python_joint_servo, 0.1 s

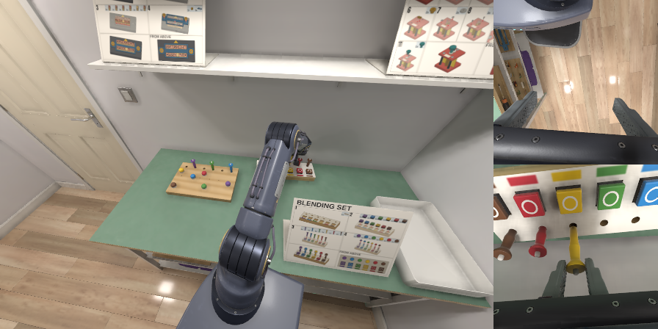R joints 90 42 -13 63 45 31 -55, 39 -865 931, 16 -50 -85, 95 30 0, 26. L joints -7 -8 7 127 -20 67 23, 278 208 1109, 0 0 -100, 0 100 0, 110. Torso joints 590. Base. Head -67 46. Camera 2 -76 1606, 27 -64 -72, -92 -39 0
right.servo_j([1.564, 0.741, -0.221, 1.103, 0.784, 0.549, -0.952])
right.gripper.move(0.026)
left.servo_j([-0.127, -0.141, 0.119, 2.221, -0.350, 1.172, 0.399])
left.gripper.move(0.110)
torso.move(0.590)
base.move(0.000, 0.000, 0.000)
head.move(-1.171, 0.797)

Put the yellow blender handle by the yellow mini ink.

right.servo_j([1.569, 0.751, -0.213, 1.103, 0.790, 0.538, -0.961])
right.gripper.move(0.016)
head.move(-1.169, 0.797)
